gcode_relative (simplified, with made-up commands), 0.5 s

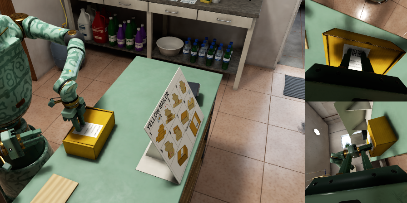R 428 -204 164, 68 74 0, 0 0 -100, 30. L 505 -49 94, 13 0 -99, -5 100 0, 30. Base. Camera 1060 -748 950, -23 73 -65, 95 31 1

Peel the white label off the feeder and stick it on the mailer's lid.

T2 G91 G1 X-9.0 Y35.2 Z59.6 A0.4 B-1.8 C0.0 S32.9
